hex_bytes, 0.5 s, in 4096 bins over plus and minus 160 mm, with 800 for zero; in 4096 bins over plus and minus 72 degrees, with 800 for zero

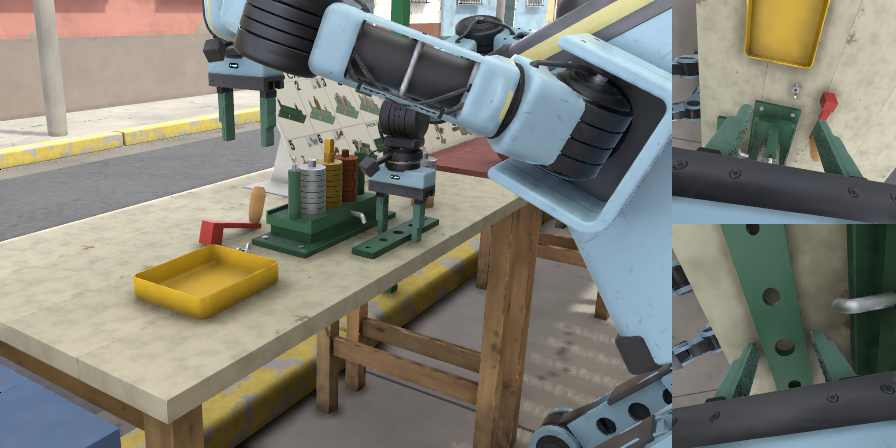R 121 388 1176, 0 100 -1, -82 0 57, 60. L -133 191 1040, 1 100 0, -82 1 58, 70. Base. Camera 1201, 0 30 95, 100 -1 0

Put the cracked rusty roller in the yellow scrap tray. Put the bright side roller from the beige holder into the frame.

71785053080080080056E42980489E8008008005DE800800800
